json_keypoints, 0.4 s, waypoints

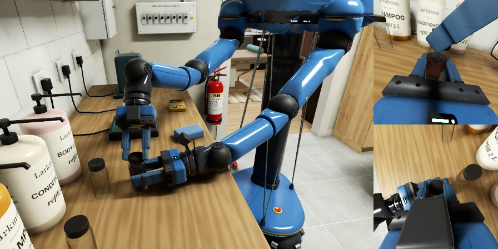R 859 -79 104, 51 38 -77, 60 -80 0, 37. L 862 -83 46, 76 -64 -7, -65 -76 0, 42. Camera 1172 309 423, -72 -53 -44, -59 81 -1
{"right": {"points": [797.4, -124.6, 196.2, 841.6, -55.8, 103.9, 875.8, -101.4, 103.9]}, "left": {"points": [770.7, -6.1, 54.8, 842.1, -107.1, 46.4, 882.3, -59.5, 46.3]}}

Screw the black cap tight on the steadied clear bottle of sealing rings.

{"right": {"points": [784.6, -97.1, 195.6, 856.9, -69.7, 103.3, 861.5, -89.2, 103.3]}, "left": {"points": [770.7, -5.9, 54.5, 845.1, -103.3, 46.0, 879.2, -62.8, 46.0]}}
